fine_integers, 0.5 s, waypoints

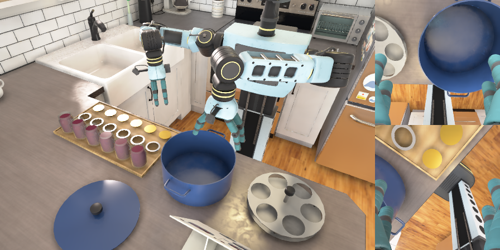R 344 -318 221, 0 10 -100, -80 -59 -6, 112, tips 19 -66 131, 19 66 131, -19 66 131, -19 -66 131. L 530 12 286, 0 0 -100, 0 -100 0, 112, tips 19 66 131, 19 -66 131, -19 -66 131, -19 66 131. Base. Camera 1035 180 754, -68 -36 -64, -48 88 1
34412,-31756,22091,-27280,13758,710,11170,1858,-6591,13113,1857,6582,13116,-1857,6572,13121,-1857,-6572,13120,53008,1206,28551,-31400,6,20,11170,1857,6610,13104,1857,-6608,13104,-1857,-6609,13104,-1857,6613,13102,0,0,0

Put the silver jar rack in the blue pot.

36206,-29930,19363,-31234,1704,91,11170,1858,-6583,13117,1857,6567,13123,-1857,6567,13123,-1857,-6567,13123,53004,1219,28518,-31388,2,14,11170,1857,6610,13104,1857,-6608,13104,-1857,-6609,13104,-1857,6613,13102,-12,-13,-2
